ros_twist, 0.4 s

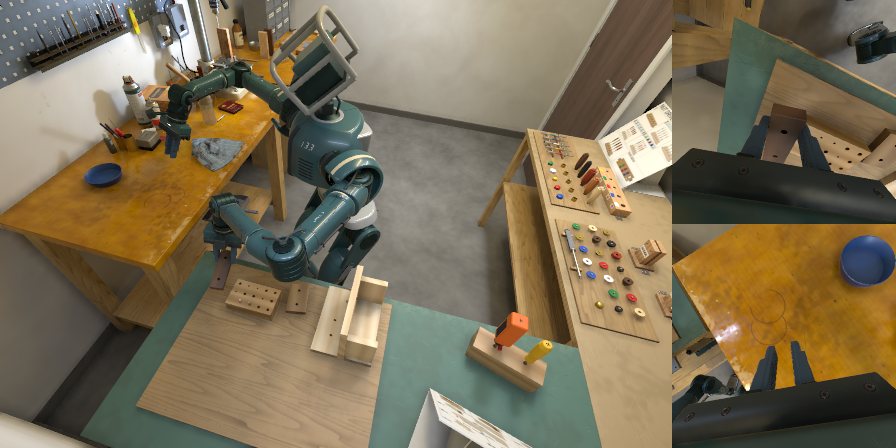R 494 -318 241, 44 14 -89, 43 -90 8, 20. L 437 124 115, 19 10 -98, -84 53 -11, 39. Base. Camera 449 817 978, -34 -58 -74, -89 46 5

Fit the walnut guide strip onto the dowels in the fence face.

right_twist: {linear: {x: 0.000, y: 0.000, z: 0.000}, angular: {x: 0.00, y: 0.00, z: 0.00}}
right_gripper: {position: 0.020}
left_twist: {linear: {x: 0.010, y: 0.020, z: 0.082}, angular: {x: -1.00, y: 0.15, z: 0.51}}
left_gripper: {position: 0.029}
cmd_vel: {linear: {x: 0.000, y: 0.000}, angular: {z: 0.000}}
